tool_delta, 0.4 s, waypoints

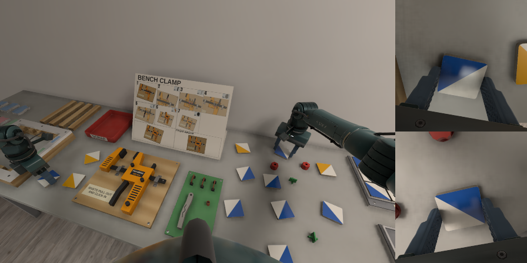R 370 552 483, -1 100 1, -78 -1 63, 56. L -561 552 353, 0 100 -1, 86 0 -51, 57. Base. Head 0 42. Camera 570, 0 67 74, 100 0 0

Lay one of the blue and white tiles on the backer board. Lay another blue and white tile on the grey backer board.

R500500487500500500490 L500500488500500500489 B500500500 E500500
